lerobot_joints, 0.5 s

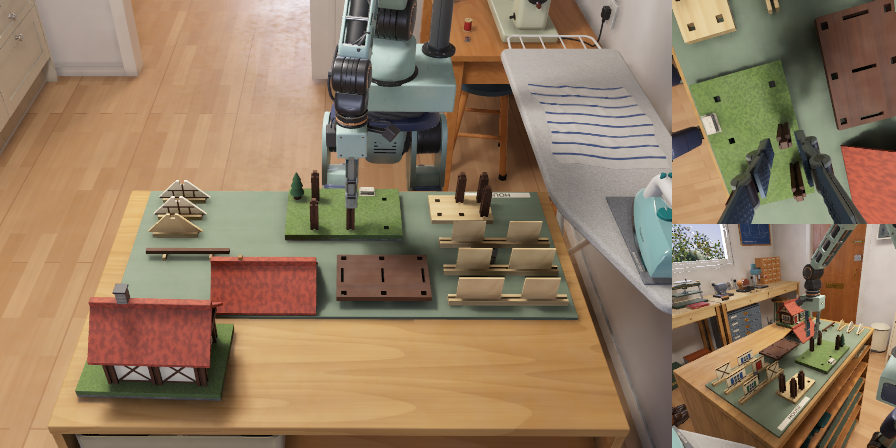R joints 15 24 3 115 -1 41 -103, 455 -90 127, 1 1 -100, 100 2 1, 32. Torso joints 436. Base. Camera 1638 -92 1069, -75 -2 -66, -2 100 0
{"j1.pos": 14.8, "j2.pos": 23.7, "j3.pos": 2.8, "j4.pos": 115.0, "j5.pos": -0.9, "j6.pos": 41.2, "j7.pos": -102.6, "grip.pos": 23, "t1.pos": 436.0, "forward.pos": 0.0, "left.pos": 0.0, "turn_left.pos": 0.0}

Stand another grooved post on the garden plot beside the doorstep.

{"j1.pos": 6.8, "j2.pos": 13.6, "j3.pos": 6.0, "j4.pos": 121.8, "j5.pos": -1.0, "j6.pos": 44.4, "j7.pos": -91.1, "grip.pos": 23, "t1.pos": 436.0, "forward.pos": 0.1, "left.pos": -0.2, "turn_left.pos": 0.0}
